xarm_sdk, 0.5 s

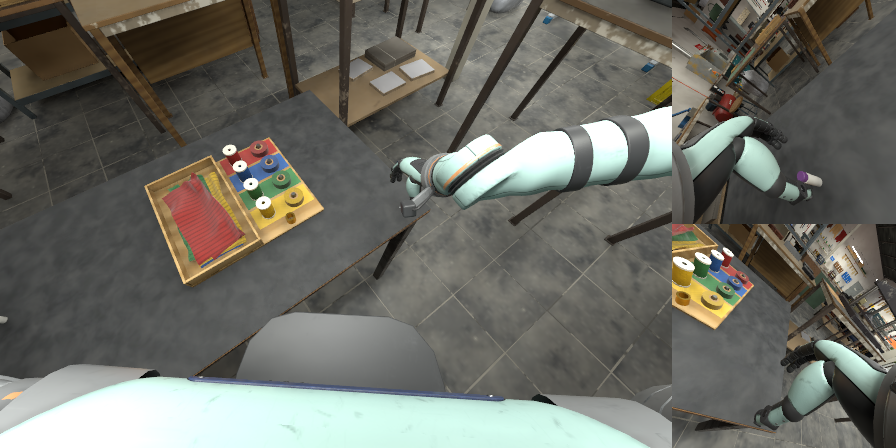R 427 -113 162, 0 0 -100, 95 32 0, 65, tips 13 0 105, 18 78 106, 4 78 106. L 164 743 109, 0 -1 -100, -64 -77 0, 62, tips 13 -2 105, 17 -76 105, 3 -76 106. Base. Camera 139 5 582, 44 3 -90, 5 -100 -1
right.set_servo_cartesian([426.8, -113.4, 161.6, -180.0, 0.1, 108.5])
right.set_gripper_position(682)
right.move_thumb(12.7, 0.5, 104.5)
right.move_index(18.2, 78.0, 105.6)
right.move_middle(3.8, 77.6, 105.7)
left.set_servo_cartesian([164.0, 742.9, 108.8, 179.7, -0.6, -39.7])
left.set_gripper_position(650)
left.move_thumb(12.6, -2.0, 104.5)
left.move_index(17.5, -76.1, 105.3)
left.move_middle(3.3, -76.4, 105.5)
base.move(0.0, 0.0, 0.0)

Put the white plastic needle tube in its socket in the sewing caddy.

right.set_servo_cartesian([427.0, -113.6, 161.5, -180.0, 0.1, 108.4])
right.set_gripper_position(686)
right.move_thumb(12.5, 0.0, 104.5)
right.move_index(18.1, 77.5, 105.5)
right.move_middle(3.8, 77.7, 105.7)
left.set_servo_cartesian([151.3, 755.0, 59.5, 179.8, -0.2, -39.6])
left.set_gripper_position(647)
left.move_thumb(12.7, -1.3, 104.5)
left.move_middle(3.3, -76.5, 105.5)
base.move(0.1, -0.1, 0.0)
